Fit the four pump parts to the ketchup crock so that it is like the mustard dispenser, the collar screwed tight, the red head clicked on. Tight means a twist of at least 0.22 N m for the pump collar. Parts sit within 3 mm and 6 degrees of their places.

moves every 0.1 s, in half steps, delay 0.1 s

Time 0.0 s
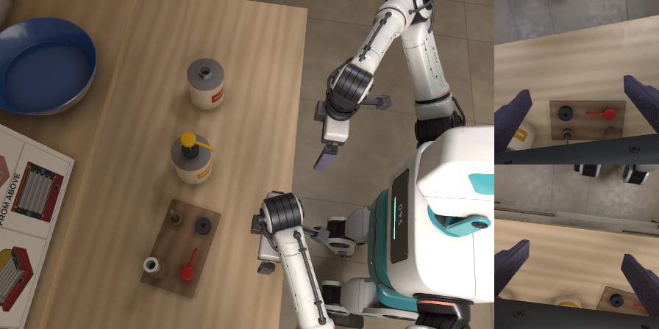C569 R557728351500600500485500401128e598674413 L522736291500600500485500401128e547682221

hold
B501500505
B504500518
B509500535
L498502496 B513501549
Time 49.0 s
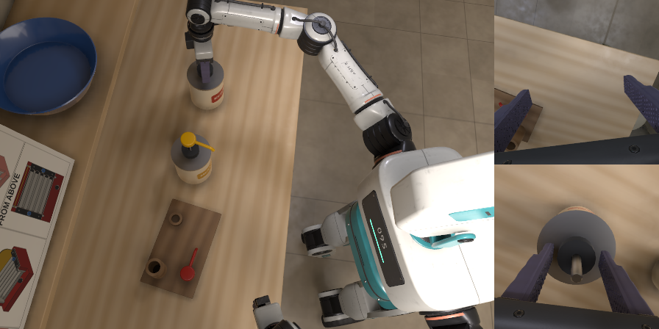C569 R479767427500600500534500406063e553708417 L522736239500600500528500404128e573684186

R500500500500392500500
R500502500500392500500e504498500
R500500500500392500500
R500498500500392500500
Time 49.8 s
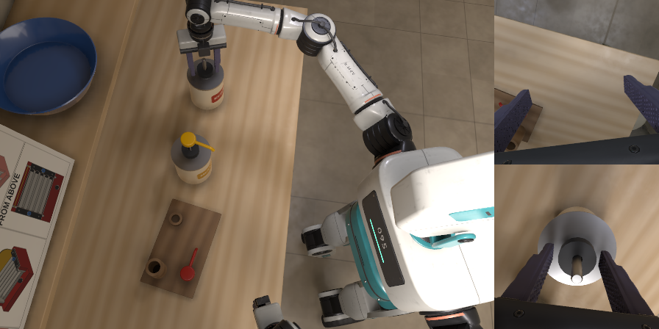C569 R479767427500600500594500534063e553709417 L522736239500600500528500404128e573684185

hold
R500500500500500500460
R500500500500500500460
R500500500500502500460
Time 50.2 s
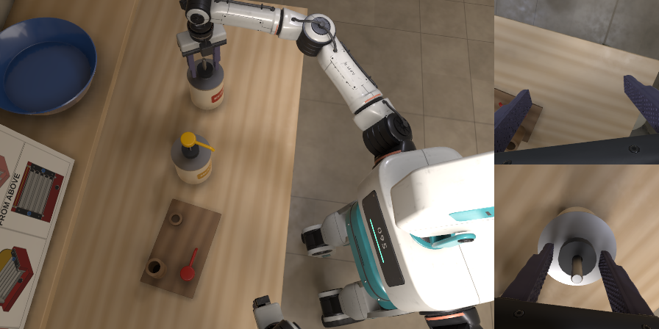C569 R479767427500600500592500539055e553709417 L522736239500600500528500404128e573684185

R500500500500502500460
R498500499499500502490
R498500499500500500490
R498500499500508500490e501492498
R498500499499546502500e502494501
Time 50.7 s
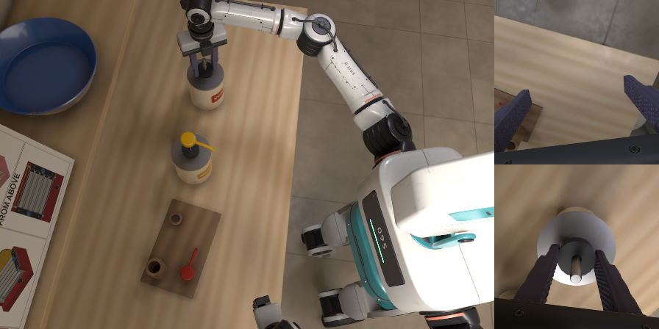C569 R479767427501600500593499537048e553708417 L522736239500600500528500404128e573684185

R498500499500586500500
R498500499500604500500
R498500499502608501500
R498500499502608501500e500494500
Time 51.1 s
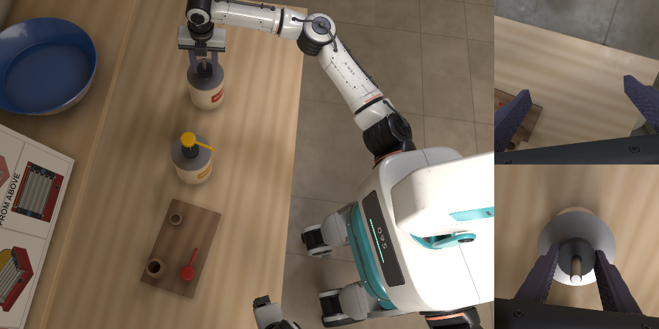C569 R479767428500600500597500475048e553708418 L522736239500600500528500404128e573684185

R498500499500608500500
R498500499502608501500
R498500499502608501500
R497500501500608500500e501496498
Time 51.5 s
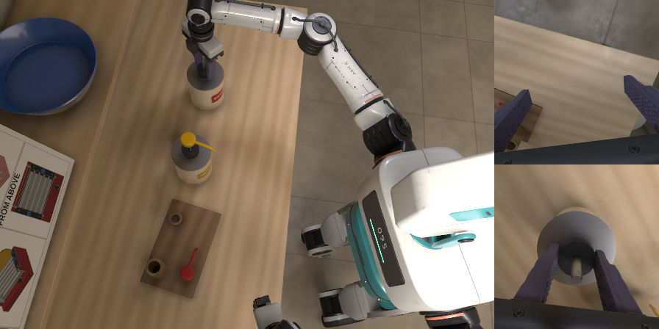C569 R479767427500600500547500412048e553708418 L522736239500600500528500404128e573684186

R497500501500606500500
R497500501500606500500
R498500499500608500500e498496499
R498502499500608500500
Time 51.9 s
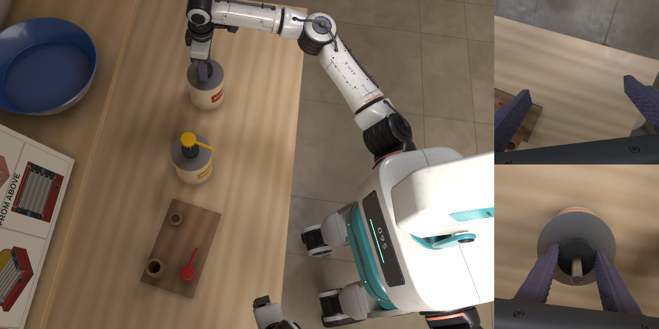C569 R479767427500600500468500405048e553707418 L522736239500600500528500404128e573684186

R497502501500608500500
R497500501500608500500
R499500502500608500500e498492499
R499502502500608500500
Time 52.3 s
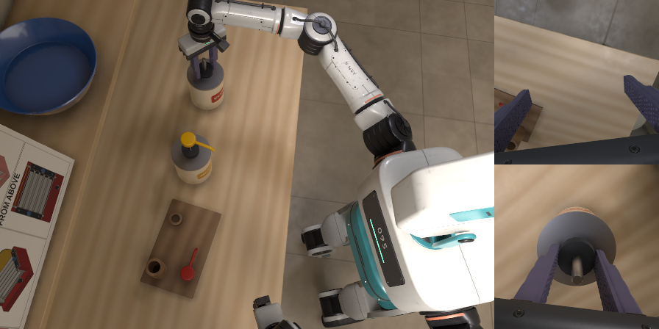C569 R479767427500600500409500459048e553707418 L522736238500600500528500404128e573684186

R500502500500608500500
R499502502500608500500
R499500502500608500500
R499500502500608500500e501494498
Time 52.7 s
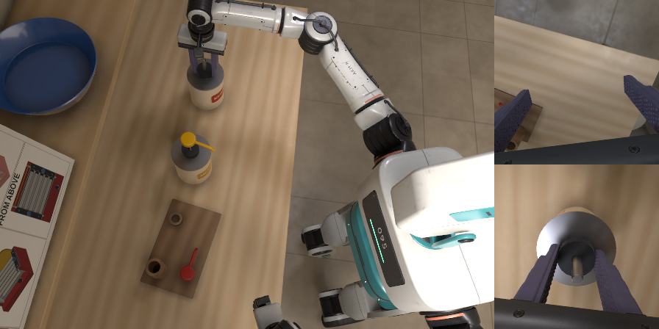C569 R479767427500600500408500539048e553707418 L522736238500600500528500404128e573684185

R500500500500608500500
R500500500500608500500
R500500500500600500500
R500500500500562500500
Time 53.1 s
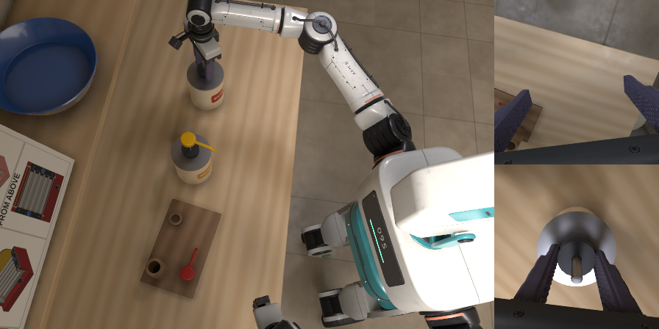C569 R479768427500600500465500594048e553707417 L522736239500600500528500404128e573684186

hold
hold
hold
R500500500500500500515
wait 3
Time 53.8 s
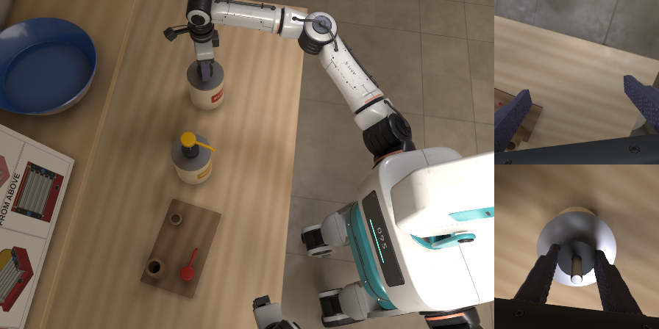C569 R479768427500600500482500598048e553707417 L522736239500600500528500404128e573684186

hold
hold
R500500500500476500500
R500500500498432499500e499494497
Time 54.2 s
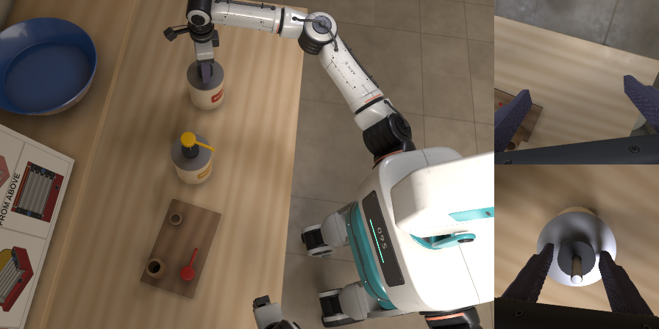C569 R479768427500600500480500598063e553707418 L522736239500600500528500404128e573684186

R500502500498404499500
R500500500500396500500
R500500500500394500500
R500500500500392500500e498496499
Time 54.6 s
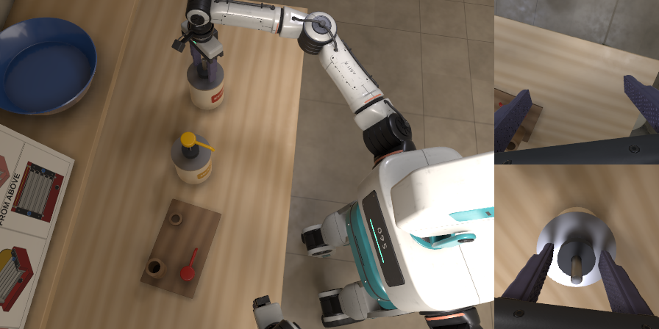C569 R479768427500600500421500561063e553707417 L522736239500600500528500404128e573684185

R500500500500394500500
R500498500500394500500
R502500501500394500500
R500500500500394500500
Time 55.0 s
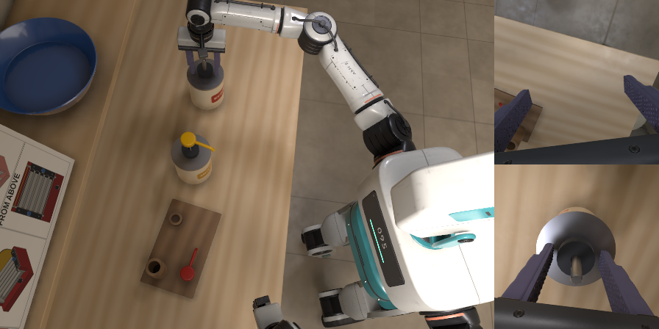C569 R479767427500600500401500484063e553707418 L522736238500600500528500404128e573684185

R500502500500394500500e500498500
R500500500500394500500
R500498500500394500500
R500502500500394500500
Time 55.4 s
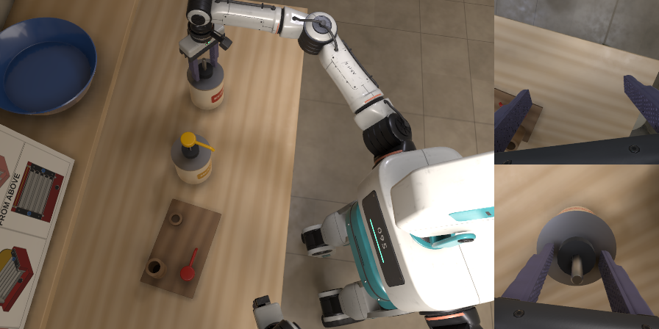C569 R479767427500600500444500417063e553708418 L522736239500600500528500404128e573684185

R499502502500394500500
R500500500500394500500e498496499
R500500500500392500500
R500498500502392501500
